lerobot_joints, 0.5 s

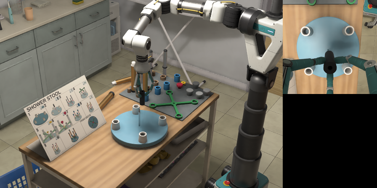R joints 99 71 -113 94 -88 75 132, 483 -400 239, 0 0 -100, 34 94 0, 20, tips 0 -16 198, 14 9 198, -14 9 199. Torso joints 541. Base. Camera 1700 924 1383, -57 -62 -54, -74 67 0
{"j1.pos": 99.3, "j2.pos": 70.5, "j3.pos": -113.4, "j4.pos": 93.5, "j5.pos": -87.7, "j6.pos": 75.3, "j7.pos": 132.0, "grip.pos": 12, "thumb_x.pos": 0.0, "thumb_y.pos": -16.4, "thumb_z.pos": 197.6, "index_x.pos": 13.8, "index_y.pos": 8.7, "index_z.pos": 198.2, "middle_x.pos": -14.4, "middle_y.pos": 8.8, "middle_z.pos": 198.6, "t1.pos": 541.1, "forward.pos": 0.0, "left.pos": 0.0, "turn_left.pos": 0.0}

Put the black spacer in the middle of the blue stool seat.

{"j1.pos": 99.1, "j2.pos": 67.7, "j3.pos": -115.6, "j4.pos": 89.3, "j5.pos": -86.5, "j6.pos": 72.8, "j7.pos": 130.3, "grip.pos": 12, "thumb_x.pos": 0.0, "thumb_y.pos": 6.6, "thumb_z.pos": 189.6, "index_x.pos": -18.2, "index_y.pos": -10.3, "index_z.pos": 182.2, "middle_x.pos": 18.6, "middle_y.pos": -14.2, "middle_z.pos": 180.6, "t1.pos": 540.5, "forward.pos": 0.1, "left.pos": 0.1, "turn_left.pos": 0.0}
